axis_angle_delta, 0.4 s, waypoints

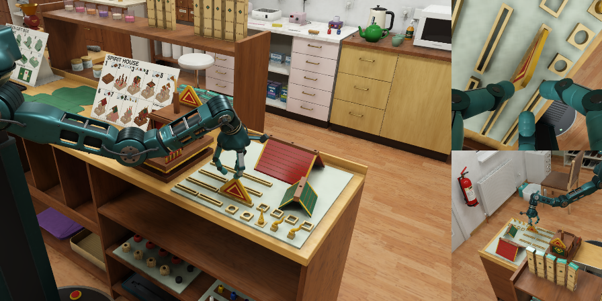R 559 378 971, 0 0 -100, -14 -99 0, 31, tips 0 -24 153, 21 12 152, -21 12 152. Base. Camera 981 -550 1627, -38 78 -50, 90 44 2

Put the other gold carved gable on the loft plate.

position: 0.0 0.0 -4.7; rotation: -0.90 0.42 -0.07 0.6; gripper: 3.1; thumb: 0.0 0.0 0.0; index: 0.0 0.0 0.0; middle: 0.0 0.0 0.0
base: 0.0 0.0 0.0
